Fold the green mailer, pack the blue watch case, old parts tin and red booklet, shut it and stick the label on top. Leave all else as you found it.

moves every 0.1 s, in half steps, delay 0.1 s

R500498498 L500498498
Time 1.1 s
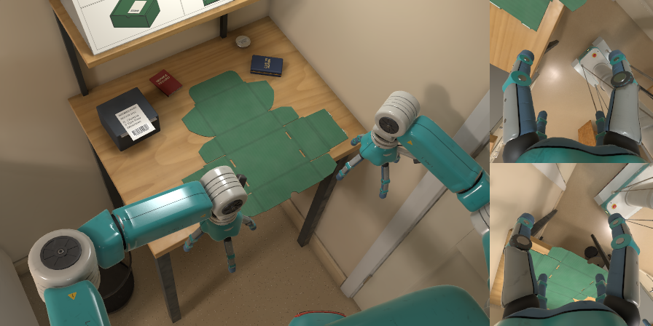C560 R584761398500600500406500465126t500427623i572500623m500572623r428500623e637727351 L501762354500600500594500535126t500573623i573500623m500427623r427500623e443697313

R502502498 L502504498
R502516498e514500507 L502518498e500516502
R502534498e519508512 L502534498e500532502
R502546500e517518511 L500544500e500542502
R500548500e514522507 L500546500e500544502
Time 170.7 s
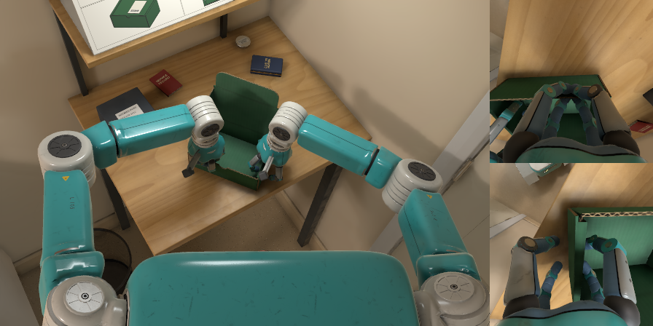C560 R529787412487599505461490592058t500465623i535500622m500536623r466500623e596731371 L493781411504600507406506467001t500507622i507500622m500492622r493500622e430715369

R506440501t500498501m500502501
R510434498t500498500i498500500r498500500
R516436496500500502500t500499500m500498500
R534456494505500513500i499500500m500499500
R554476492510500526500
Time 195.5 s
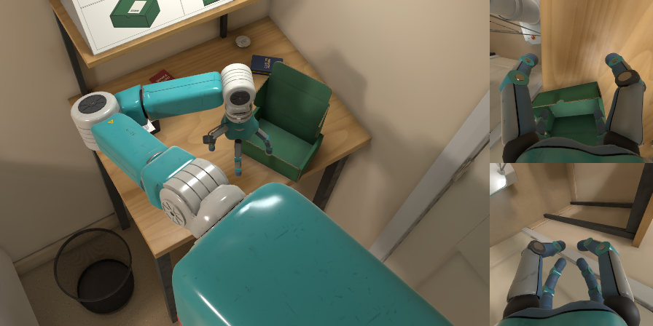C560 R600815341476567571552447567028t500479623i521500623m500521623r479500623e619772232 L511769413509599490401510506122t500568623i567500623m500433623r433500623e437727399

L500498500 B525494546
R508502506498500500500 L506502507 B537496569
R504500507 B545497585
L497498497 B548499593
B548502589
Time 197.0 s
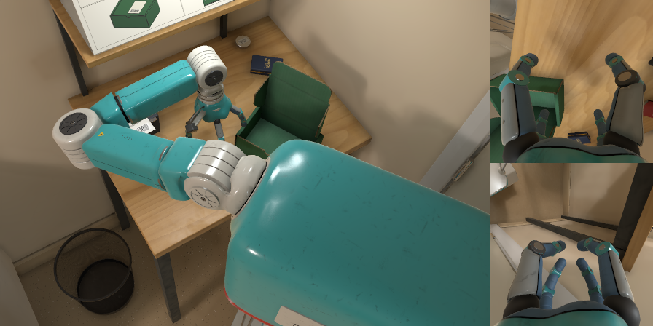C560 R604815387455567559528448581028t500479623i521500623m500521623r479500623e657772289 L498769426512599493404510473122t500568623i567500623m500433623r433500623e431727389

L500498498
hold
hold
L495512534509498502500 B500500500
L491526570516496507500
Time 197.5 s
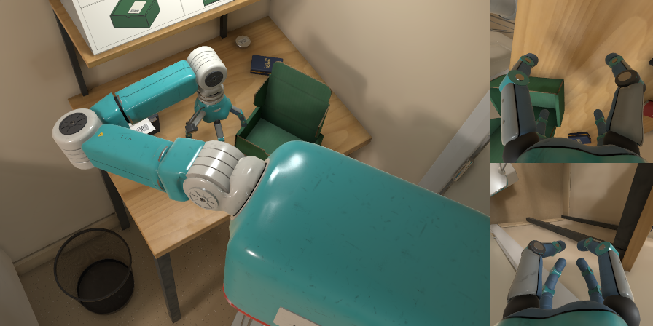C560 R604815386455567559528448581028t500479623i521500623m500521623r479500623e657772288 L498769426512599494404510473122t500568623i567500623m500433623r433500623e432727389

L490532584518496508500
L491534586518496506500
L491534586520496506500
L492532584520494508500
L502528582520492506500
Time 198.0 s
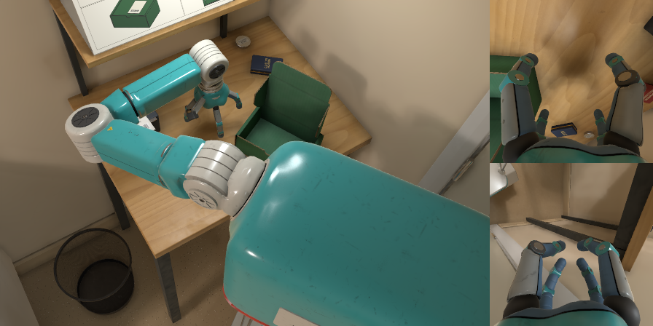C560 R604815386455567559528448580028t500479623i521500623m500521623r479500623e657772288 L495779450505599511405508471122t500568623i567500623m500433623r433500623e438731397

L514522581517490502500
L533514574514488499500
L548506565511486495500
L556500559511486493500
L560498556510484491500
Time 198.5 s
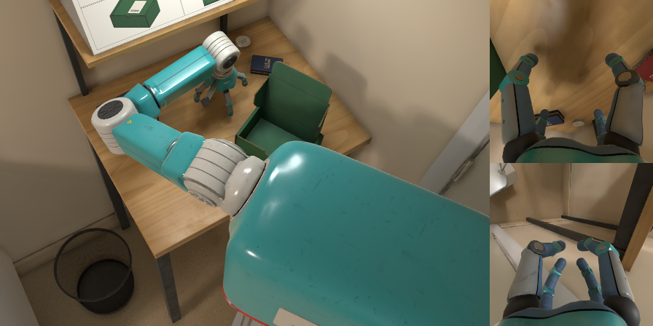C560 R604815386455567559528448581028t500479623i521500623m500521623r479500623e657772289 L503783470504597523408513462122t500568623i567500623m500433623r433500623e451738407

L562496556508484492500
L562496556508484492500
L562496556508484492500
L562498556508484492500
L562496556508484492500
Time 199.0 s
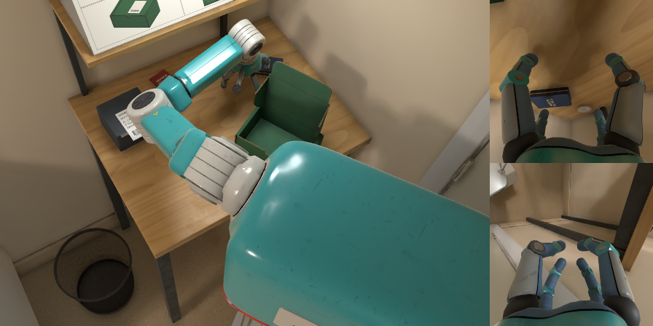C560 R604815386455567559528448580028t500479623i521500623m500521623r479500623e657772289 L520783486507595532416522450122t500568623i567500623m500433623r433500623e468742418

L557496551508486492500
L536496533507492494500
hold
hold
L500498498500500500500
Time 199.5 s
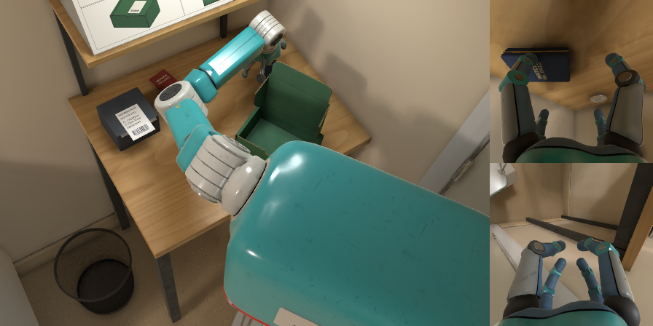C560 R604815386455567559528448581028t500479623i521500623m500521623r479500623e657772289 L530782495508593537422529445122t500568623i568500623m500433623r433500623e477742421

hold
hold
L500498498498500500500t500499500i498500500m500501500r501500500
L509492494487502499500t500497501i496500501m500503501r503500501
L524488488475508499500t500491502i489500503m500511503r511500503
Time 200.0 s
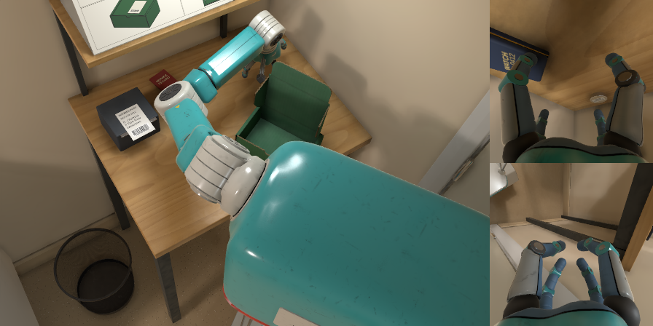C560 R604815386455567559528448581028t500479623i521500623m500521623r479500623e657772289 L531782494509594533421527444120t500567623i567500623m500434623r434500623e478741422

L537494483469510499500t500486502i481500503m500519503r519500503
L545504480469510499500t500499499i499500499m500501499r500500499
L545512480471510498500t500501499i499500499m500500499r500500499
L539514481473510500500t500506499i509500498m500491498r491500498
L526518486482506500500
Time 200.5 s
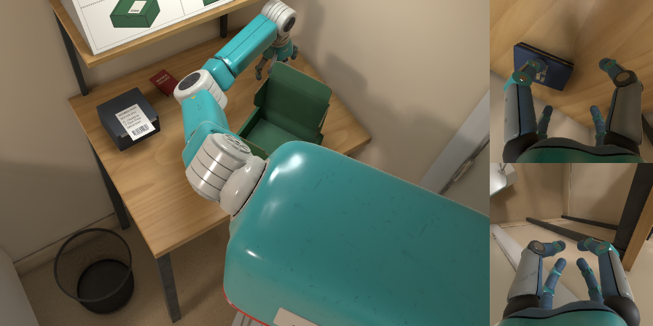C560 R604815386455567559528448581028t500479623i521500623m500521623r479500623e657772289 L541783489511599507417513446105t500561624i558500624m500442625r442500624e492737428

L511524493490502500500
L501526496492502502500m500498499r498500499
L498522498494500501500
L500520498
hold
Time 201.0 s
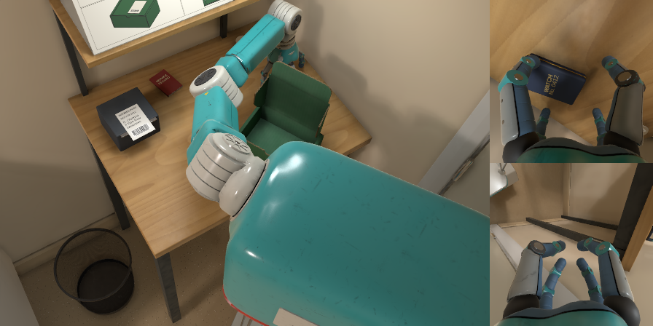C560 R604815386455567559528448580028t500479623i521500623m500521623r479500623e657772289 L543788488511599497416508447113t500563624i565500623m500437623r437500623e497736429

Li497500501
Li494500502
Li492500502
L498508498i493500502m500501500r501500500
L498492498t500495500i488500503m500507501r507500501
L498476498503502503500t500490501i481500504m500515502r515500502
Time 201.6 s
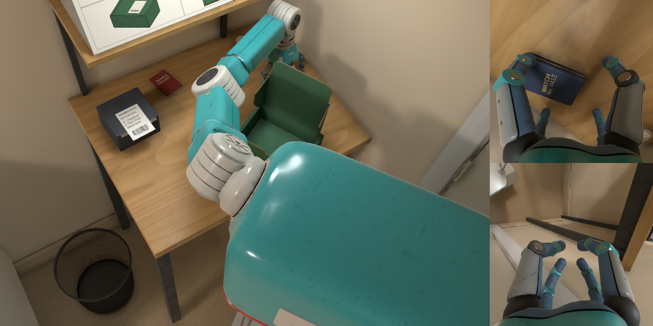C560 R604815386455567559528448580028t500479623i521500623m500521623r479500623e657772289 L544789488512599496416508447112t500563623i568500621m500437623r437500623e497736429

L502466498505508503500t500485501i475500503m500522501r522500501
L509466494502514502500t500503499i503500499m500495499r495500499
L516482488500524500500t500508499
L520494487500532498500i513500498
L523502484500534498500
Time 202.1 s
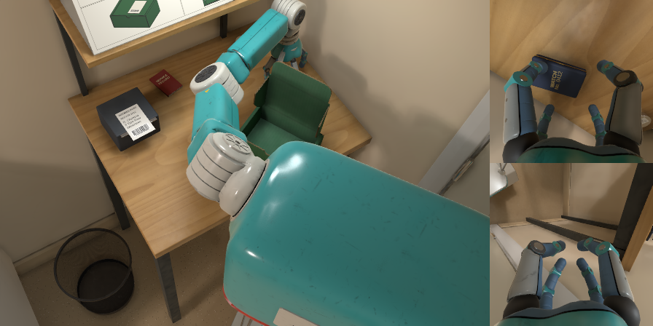C560 R604815386455567559528448581028t500479623i521500623m500521623r479500623e657772289 L546783486510599495409507459105t500560624i558500624m500442624r442500624e497735430

L521504485500534498500
L514514489500522498500
L505522495500510498500
L499528496
L500526498
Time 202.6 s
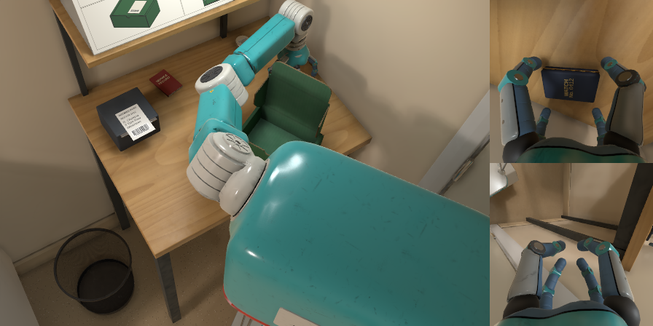C560 R604815386455567559528448581028t500479623i521500623m500521623r479500623e657772289 L550787484511599493403509479110t500562623i562500623m500438623r438500623e499736429

L500514498
hold
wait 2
L500498500
Lt500490500i491500500m500509500r509500500
Lt500487500i488500500m500512500r512500500
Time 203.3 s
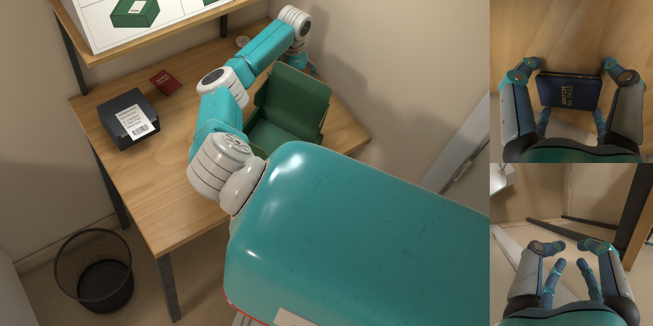C560 R604815386455567559528448581028t500479623i521500623m500521623r479500623e657772289 L550790484511599493403509479109t500561623i562500623m500438623r438500623e500737429

L500498498i488500500m500512500r513500500
Lt500494500i488500500m500512500r513500500
Li488500500m500512500r512500500
Lt500497500i488500500m500512500r512500500
Lt500505500i497500500m500503500r503500500
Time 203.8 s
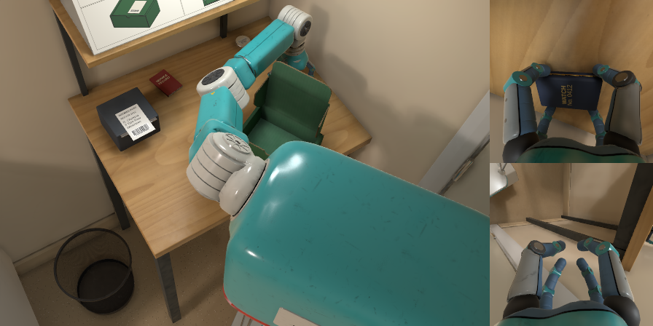C560 R604815386455567559528448581028t500479623i521500623m500521623r479500623e657772289 L550790484511599493403509479081t500549623i547500623m500454623r454500623e500737429

Lt500498500i489500499m500510499r510500499
Lt500491499i480500497m500518497r517500497
Lt500488499i476500496m500522496r521500496
hold
hold
L489480498504500501500i478500496
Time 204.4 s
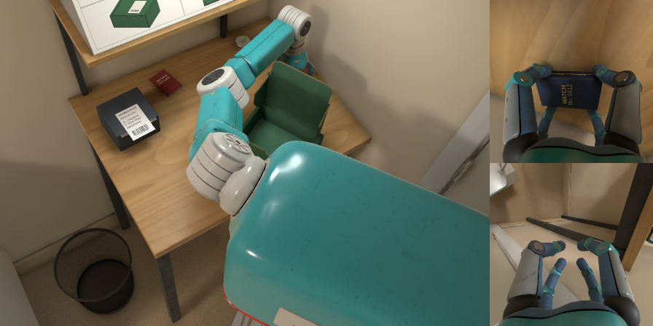C560 R604815386455567559528448581028t500479623i521500623m500521623r479500623e657772289 L550790484511599493403509479079t500549623i546500623m500456623r458500623e500737429

L475466498506500501500
L448470495514498497500
L423484493520496496500
L410488492522494497500
L411488489522494497500
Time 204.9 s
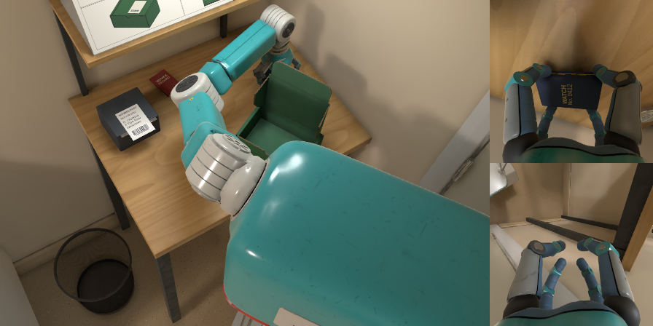C560 R604815386455567559528448581028t500479623i521500623m500521623r479500623e657772289 L534785483512599507404514477079t500549623i546500623m500456623r458500623e480740424

L414488485520496496500
L415488476518496496500
L423484458
L435478439500500498500
L446476426494500499500
